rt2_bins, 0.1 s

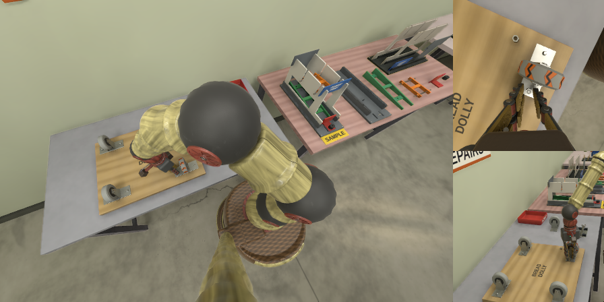R 338 358 58, 2 -8 -100, -86 -51 3, 20. Camera 33 178 800, 41 -13 -91, -29 -96 0

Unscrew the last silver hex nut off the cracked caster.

0 128 128 126 128 128 129 254
